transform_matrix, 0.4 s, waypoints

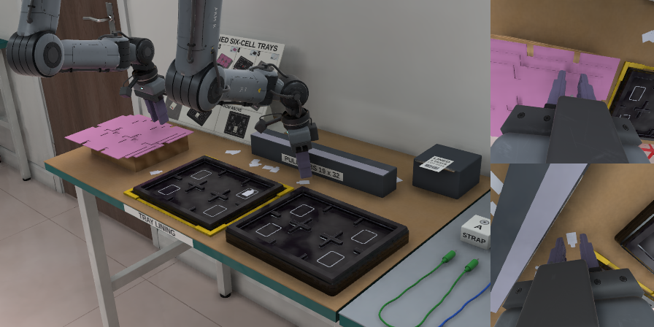R 357 -158 37, 9 -9 -99, -68 -73 0, 27. L 269 299 101, 21 0 -98, 0 -100 0, 24. Base. Camera -727 -1087 732, 62 66 -42, 70 -71 -7
right matrix: 0.723 -0.684 0.094 0.357 -0.678 -0.729 -0.090 -0.158 0.131 0.001 -0.991 0.037; gripper: 0.027
left matrix: 0.979 -0.001 0.205 0.269 -0.002 -1.000 0.003 0.299 0.205 -0.003 -0.979 0.101; gripper: 0.024
base: 0.000 0.000 0.000

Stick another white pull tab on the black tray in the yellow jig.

right matrix: 0.698 -0.709 0.098 0.363 -0.702 -0.705 -0.099 -0.162 0.139 0.000 -0.990 0.033
left matrix: 0.979 -0.001 0.204 0.268 -0.002 -1.000 0.003 0.299 0.204 -0.003 -0.979 0.101
